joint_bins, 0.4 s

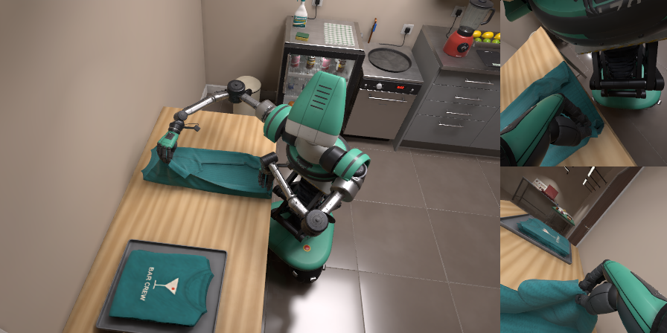R joints 38 96 -26 91 138 -36 -51, 580 -462 162, 39 17 -90, 81 40 43, 0, tips 16 38 125, 22 52 126, 6 50 127, -13 47 122, -28 49 110. L joints 91 10 -77 118 92 -94 -36, 288 -68 80, 30 24 -92, 73 56 39, 0, tips 15 -40 125, 21 -54 127, 5 -53 125, -13 -48 122, -27 -49 109. Torso joints 151. Base. Camera 1094 539 1364, -49 -45 -75, -72 70 5

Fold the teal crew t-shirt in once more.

186 146 45 134 202 137 57 0 128 128 128 128 128 128 128 128 128 128 128 128 128 128 128 136 114 117 127 122 127 141 0 128 128 128 128 128 128 128 128 128 128 128 128 128 128 128 129 128 128 128
